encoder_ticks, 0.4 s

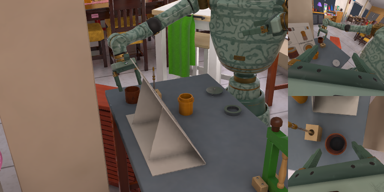R joints 67 39 -42 49 -134 101 -98, 625 -378 73, 17 37 -91, 91 -42 0, 98. L joints 67 39 -29 93 -88 99 -75, 500 128 363, -10 -94 -31, -99 10 4, 110. Torso joints 300. Base. Camera 1813 429 751, -76 -47 -46, -50 86 -6
2814,2496,1569,2610,521,3192,933,98,2809,2488,1713,3102,1043,3174,1189,110,300,0,0,2048

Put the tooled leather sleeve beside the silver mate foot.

2803,2432,1570,2519,527,3117,922,98,2809,2488,1713,3102,1043,3174,1189,110,300,0,0,2048
